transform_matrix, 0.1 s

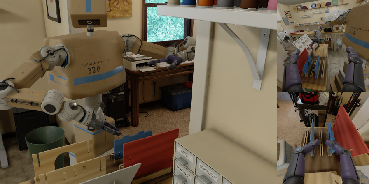R 416 -222 212, 37 74 -56, 91 -42 5, 14, tips 0 -15 146, 0 15 146. L 377 132 430, -22 -97 -13, -97 23 -5, 126, tips 0 75 146, 0 -74 147. Base. Camera 1145 -951 777, -60 72 -35, 77 64 0
right matrix: 0.201 0.907 0.371 0.416 0.526 -0.419 0.740 -0.222 0.826 0.047 -0.561 0.212; gripper: 0.014; thumb: 0.000 -0.015 0.146; index: 0.000 0.015 0.146
left matrix: -0.076 -0.973 -0.218 0.377 -0.115 0.226 -0.967 0.132 0.990 -0.048 -0.130 0.430; gripper: 0.126; thumb: 0.000 0.075 0.146; index: 0.000 -0.074 0.147
base: 0.000 0.000 0.000

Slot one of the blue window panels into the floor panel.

right matrix: 0.196 0.898 0.393 0.453 0.517 -0.436 0.737 -0.183 0.833 0.059 -0.550 0.210
left matrix: -0.077 -0.973 -0.219 0.377 -0.114 0.226 -0.967 0.132 0.990 -0.050 -0.128 0.430
